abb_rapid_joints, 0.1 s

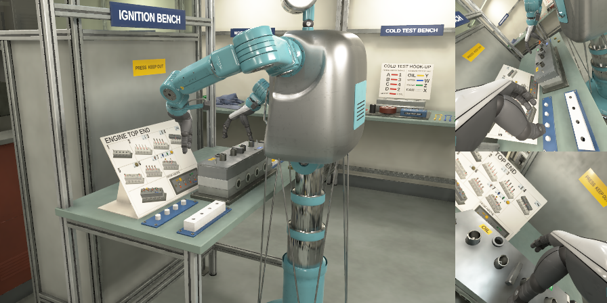R joints 51 24 -85 133 14 -109 90, 321 -50 203, 0 0 -100, 100 0 0, 96, tips 15 -12 123, 23 105 124, 6 106 125. L joints 69 108 -88 122 121 -47 -64, 273 398 264, 0 0 -100, -50 86 0, 41, tips 15 -19 125, 24 -75 125, 6 -75 125. Torso joints 451. Base. Camera -441 1443 572, 46 -85 -25, -88 -48 0
T_ROB_R: MoveAbsJ [50.6,23.9,-85.1,132.7,14.0,-109.3,90.1], vmax, fine, tool0;
T_ROB_R: g_MoveTo 96.0;
T_ROB_R: Set_thumb [15.0,-12.5,122.9];
T_ROB_R: Set_index [23.5,105.4,124.0];
T_ROB_R: Set_middle [6.1,106.1,125.1];
T_ROB_L: MoveAbsJ [69.5,107.9,-88.0,122.0,120.8,-47.1,-64.3], vmax, fine, tool0;
T_ROB_L: g_MoveTo 41.0;
T_ROB_L: Set_thumb [14.9,-18.6,124.6];
T_ROB_L: Set_index [23.9,-74.6,125.1];
T_ROB_L: Set_middle [6.5,-74.7,125.3];
Set_torso [450.9];
Set_base [0.0,0.0,0.0];

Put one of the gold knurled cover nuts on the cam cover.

T_ROB_R: MoveAbsJ [51.8,26.5,-82.5,128.2,16.1,-103.0,86.7], vmax, fine, tool0;
T_ROB_R: g_MoveTo 79.5;
T_ROB_R: Set_thumb [15.0,2.5,123.9];
T_ROB_R: Set_index [23.5,90.4,125.0];
T_ROB_R: Set_middle [6.1,95.1,125.1];
T_ROB_L: MoveAbsJ [69.5,107.8,-88.0,122.0,120.7,-47.1,-64.1], vmax, fine, tool0;
T_ROB_L: g_MoveTo 41.8;
T_ROB_L: Set_thumb [15.0,-17.6,124.6];
T_ROB_L: Set_index [23.9,-74.8,125.0];
T_ROB_L: Set_middle [6.0,-74.7,125.2];
Set_base [-0.1,-0.1,0.0];
